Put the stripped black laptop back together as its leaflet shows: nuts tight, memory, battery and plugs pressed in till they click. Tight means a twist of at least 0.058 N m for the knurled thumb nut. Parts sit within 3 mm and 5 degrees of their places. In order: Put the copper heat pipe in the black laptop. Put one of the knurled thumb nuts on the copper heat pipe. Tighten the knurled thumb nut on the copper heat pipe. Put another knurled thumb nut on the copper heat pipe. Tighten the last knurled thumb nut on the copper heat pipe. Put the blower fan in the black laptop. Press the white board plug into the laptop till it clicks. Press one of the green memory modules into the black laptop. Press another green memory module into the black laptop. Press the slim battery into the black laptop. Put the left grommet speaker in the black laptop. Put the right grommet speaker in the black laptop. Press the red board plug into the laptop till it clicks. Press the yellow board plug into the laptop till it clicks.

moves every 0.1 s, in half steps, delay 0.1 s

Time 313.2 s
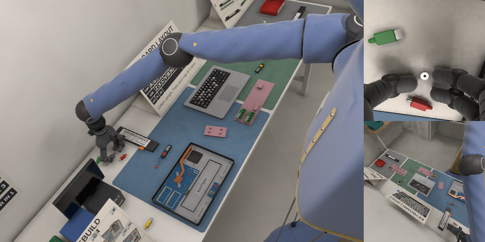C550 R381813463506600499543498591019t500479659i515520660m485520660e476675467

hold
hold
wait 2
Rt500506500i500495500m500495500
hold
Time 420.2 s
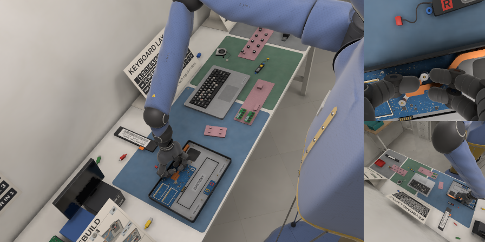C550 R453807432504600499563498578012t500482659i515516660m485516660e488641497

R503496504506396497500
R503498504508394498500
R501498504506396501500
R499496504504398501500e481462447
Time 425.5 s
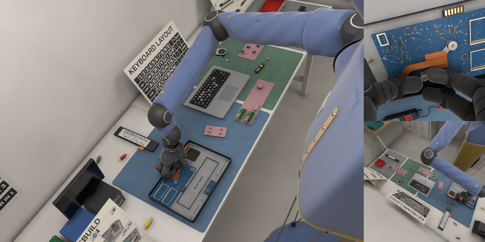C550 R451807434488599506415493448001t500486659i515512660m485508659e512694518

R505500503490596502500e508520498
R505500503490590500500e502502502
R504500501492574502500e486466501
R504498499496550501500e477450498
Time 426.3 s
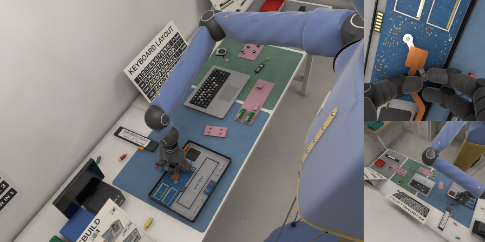C550 R452807434493600507405491531002t500486659i515512661m485508659e509690517

Rt500501499i500499499
Rt500499500i500501500m500501500
Rt500498500i500502500m500502500
Rt500496500i500504500m500504500
Rt500496500i500504500m500504500
R502498498t500496500
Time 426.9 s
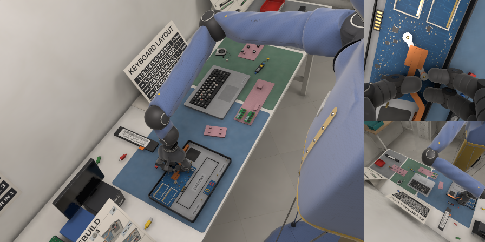C550 R452807434493600507405491530007t500483658i515515660m485511659e509690517

Rt500497501
Rt500497501
Re496488501
R502496498500498500500e490474500
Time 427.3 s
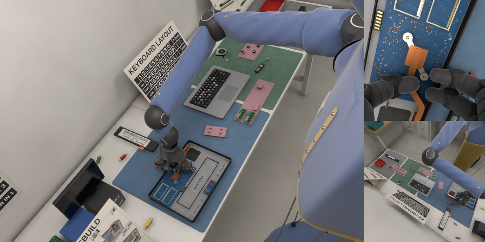C550 R452807434493600507405491530011t500481658i515517661m485512659e508688517

R500494498500478500500e488462500
R498494498502454500500t500499501
R496494499508430498500t500500501m500501500e489472498
R497496496512412500500t500502500m500503501
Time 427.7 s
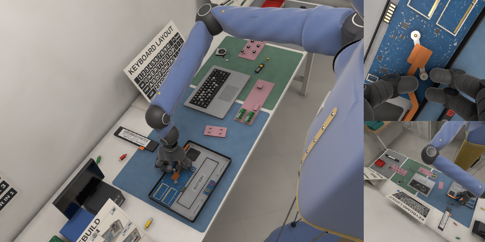C550 R451807434492599507400492498013t500480659i515517661m485512659e506681517

R495496495512406500500m500504501e489472496
R497498496508408498500
R497496494504412497500
R499496496504418497500
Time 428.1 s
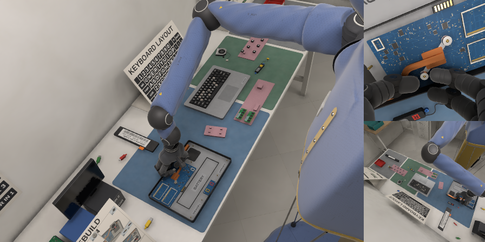C550 R450807434488599506421494439012t500481659i515517661m485516660e504677516

R497496494504420497500
R499498494504420497500
R499498494503414495500
R499498494503410493500
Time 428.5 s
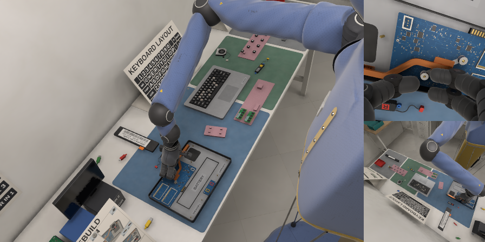C550 R450806433489599500480498402013t500481659i515517661m485516660e505671518

R501498494504406491500e483470487
R500498492506404491500
R502496491507404495500e472466473
R505498493506406499500e480464481
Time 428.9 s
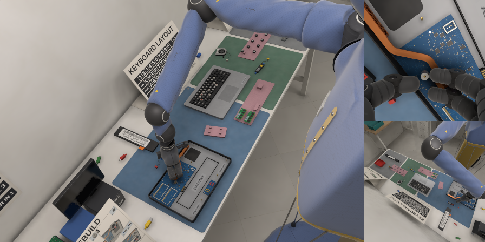C550 R450807432496600498551501414013t500481659i515517661m485516660e500664514

R505496493502404502500
R507496495502404500500
R508498498502404500500e487468486
R506498497500404500500
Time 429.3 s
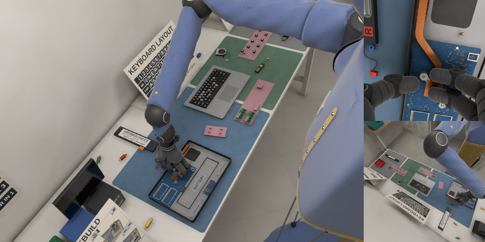C550 R451807431497600497596502471013t500481659i515517661m485516660e496656510

R506496497500404500500e484462481
R506496499502404498500
R504498501501402496500
R504498501501400496500e474460460
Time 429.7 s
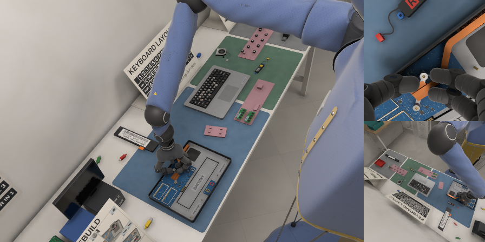C550 R452807431502600497590500544013t500481659i515517661m485516660e492648504

R506496501504400497500
R504496501506400497500
R502496502506398497500
R503498504506394499500e469458437
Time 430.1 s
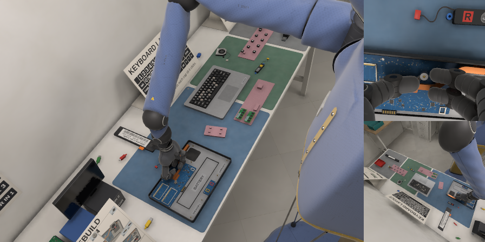C550 R453807432505600502533496594013t500481659i515517661m485516660e486638493

R503498504506394499500
R502498502506396501500
R498496502504400501500
R499496504504406501500e494482479
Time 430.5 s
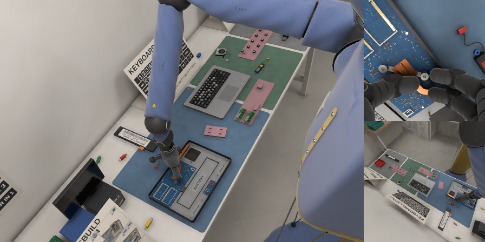C550 R453807434502600508464493593013t500481659i515517661m485516660e481630482

R498496502502420502500e509512523
R500500502502438502500e519540555
R500500502502466502500e518540551
R500502500e510532529
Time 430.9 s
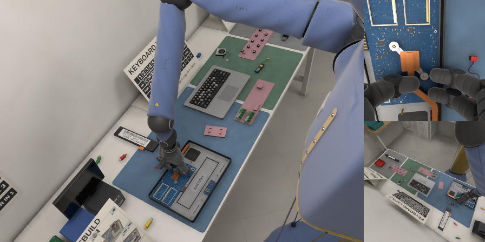C550 R452807435496600509421492560013t500481659i515517661m485516660e482631485

R501502496500498500500e505520515
hold
hold
hold
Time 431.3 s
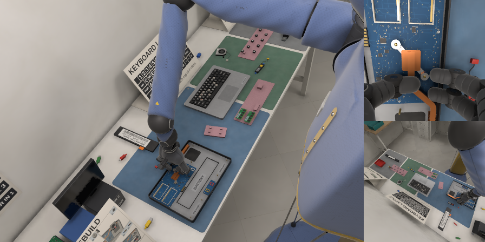C550 R452807434496600508419492558012t500482658i515517661m485516660e484635489

Rt500503501i500496499m500497500
Rt500504501i500494500m500496501
Rt500504501m500496501
Rt500504501i500495500m500495500
Rt500498500i500499499m500495499
